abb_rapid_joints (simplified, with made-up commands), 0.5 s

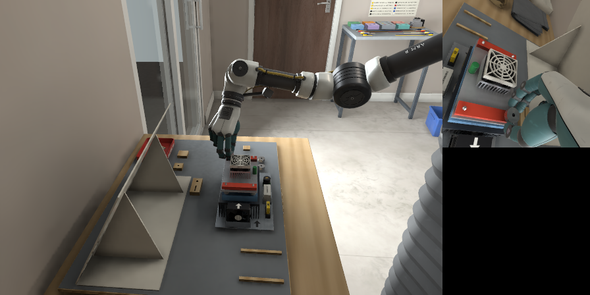R joints 41 32 57 59 -88 -68, 544 -418 953, -1 0 -100, 60 80 0, 23, tips 15 28 124, 24 66 126, 6 65 125, -10 40 63, -21 39 56. Torso joints 453. Base. Camera 728 378 1466, -17 -84 -52, -98 21 -2
MoveAbsJ [40.6,32.0,57.1,58.8,-87.9,-67.6], v10, fine, tool0;
g_MoveTo 23.2;
Set_thumb [14.6,27.7,124.1];
Set_index [23.8,66.5,125.7];
Set_middle [6.0,65.4,124.7];
Set_ring [-9.7,40.3,62.6];
Set_little [-21.2,38.9,56.5];
Set_torso [453.4];
Set_base [0.0,0.0,0.0];

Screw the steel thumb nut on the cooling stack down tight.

MoveAbsJ [41.5,31.8,55.9,58.7,-88.8,-69.5], v10, fine, tool0;
g_MoveTo 21.9;
Set_thumb [14.6,30.0,124.2];
Set_index [23.8,63.5,125.2];
Set_middle [6.0,63.6,124.7];
Set_ring [-9.7,40.2,65.7];
Set_little [-21.4,39.2,59.3];
Set_base [0.0,-0.1,0.0];
